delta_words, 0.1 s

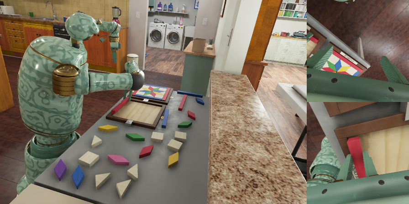R -129 548 1182, -10 99 -11, 96 7 -26, 24. L -252 346 1389, 0 100 0, -26 0 97, 110. Base. Camera 592, 4 43 90, 100 -8 0

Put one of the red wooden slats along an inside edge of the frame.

R down 4 tipnear 1 close 24 L right 0 B500500500
